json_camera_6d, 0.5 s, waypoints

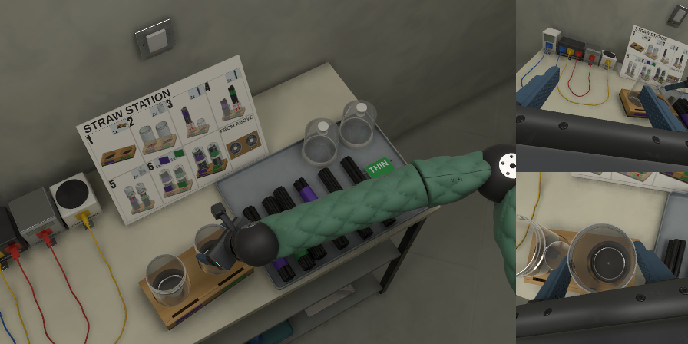R -100 159 1360, -47 9 88, 57 -73 38, 81. L -294 459 1079, -42 -73 54, 90 -43 12, 110. Base. Camera 1407, -2 -48 -88
{"right": {"position": [-0.100, 0.159, 1.360], "rotation": [-0.670, -0.681, -0.296, 0.572, -0.728, 0.379], "gripper": 0.081}, "left": {"position": [-0.294, 0.459, 1.079], "rotation": [-0.145, -0.538, -0.830, 0.896, -0.427, 0.120], "gripper": 0.110}, "base": [0.000, 0.000, 0.000]}

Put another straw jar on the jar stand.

{"right": {"position": [-0.101, 0.159, 1.360], "rotation": [-0.669, -0.683, -0.291, 0.575, -0.725, 0.380], "gripper": 0.101}, "left": {"position": [-0.293, 0.459, 1.079], "rotation": [-0.145, -0.538, -0.830, 0.897, -0.426, 0.120], "gripper": 0.110}, "base": [0.000, 0.001, 0.000]}
